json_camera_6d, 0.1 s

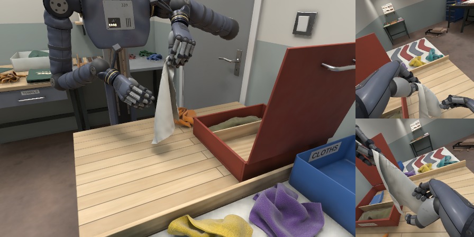R -105 -85 812, 85 37 38, 19 46 -87, 48, tips 15 15 124, 21 78 126, 4 78 126, -12 79 122, -27 81 109. L -23 -184 714, -32 92 22, -42 -34 84, 0, tips 14 -44 125, 21 -52 126, 4 -51 125, -12 -47 122, -27 -49 110. Base. Camera 1304, 1 -89 -46
{"right": {"position": [-0.105, -0.085, 0.812], "rotation": [0.498, -0.809, -0.313, 0.193, 0.455, -0.869], "gripper": 0.048, "thumb": [0.015, 0.015, 0.124], "index": [0.021, 0.078, 0.126], "middle": [0.004, 0.078, 0.126], "ring": [-0.012, 0.079, 0.122], "little": [-0.027, 0.081, 0.109]}, "left": {"position": [-0.023, -0.184, 0.714], "rotation": [-0.851, -0.173, -0.495, -0.419, -0.345, 0.840], "gripper": 0.000, "thumb": [0.014, -0.044, 0.125], "index": [0.021, -0.052, 0.126], "middle": [0.004, -0.051, 0.125], "ring": [-0.012, -0.047, 0.122], "little": [-0.027, -0.049, 0.110]}, "base": [0.000, 0.000, 0.000]}

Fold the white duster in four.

{"right": {"position": [-0.077, -0.081, 0.825], "rotation": [0.498, -0.807, -0.317, 0.184, 0.456, -0.871], "gripper": 0.048, "thumb": [0.015, 0.015, 0.124], "index": [0.022, 0.078, 0.126], "middle": [0.004, 0.078, 0.126], "ring": [-0.013, 0.079, 0.122], "little": [-0.028, 0.081, 0.109]}, "left": {"position": [-0.023, -0.184, 0.714], "rotation": [-0.852, -0.174, -0.494, -0.418, -0.345, 0.841], "gripper": 0.000, "thumb": [0.020, -0.081, 0.105], "index": [0.019, -0.029, 0.116], "middle": [0.005, -0.040, 0.119], "ring": [-0.012, -0.048, 0.122], "little": [-0.028, -0.049, 0.110]}, "base": [0.000, 0.000, 0.000]}
